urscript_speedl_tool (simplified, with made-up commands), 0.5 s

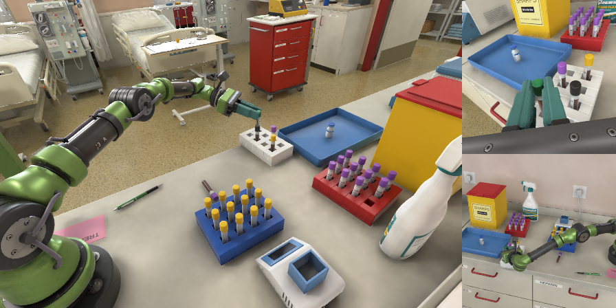R 62 372 701, 90 30 -33, -34 0 -94, 15. Camera 477, -3 61 79, 100 5 0

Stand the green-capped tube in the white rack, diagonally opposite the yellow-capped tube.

speedl(in_tool([-0.041, 0.000, 0.013, 0.00, 0.00, 0.00]), a=5)
rq_move(225)
